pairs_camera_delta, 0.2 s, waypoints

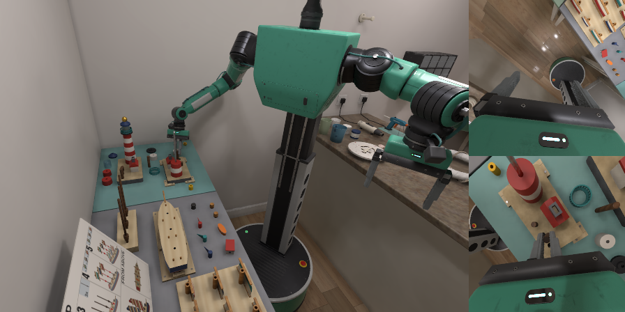R -313 -24 1375, -9 98 17, -99 -10 2, 13. L 369 82 571, -7 86 50, -82 -34 46, 110. Base. Camera 782, 7 -86 -50

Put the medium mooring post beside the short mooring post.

R: position x=+15 y=+11 z=+2 rotation rx=-0.1 ry=-0.2 rz=-0.5 grip=-5 | L: position x=+0 y=+0 z=+0 | base forward=+0 left=+0 turn_left=+0.0
